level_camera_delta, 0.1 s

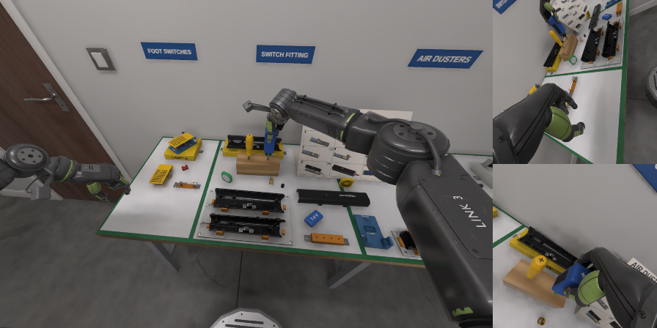R 93 432 590, -4 100 4, 9 -3 100, 36, tips 17 22 124, 19 72 126, 4 73 126, -13 63 121, -28 88 110. L -408 484 346, -1 100 0, -82 -1 -58, 18, tips 15 -24 124, 15 -70 125, 6 -43 74, -10 -40 66, -22 -39 60. Base. Camera 630, 0 70 71, 100 0 0

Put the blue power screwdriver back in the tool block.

R501499500500500500485t503543481i501473491m500485495r501496499l500501500 L500500500500500500501t500501500i500500500m500500500r500500500l500500500 B500500500
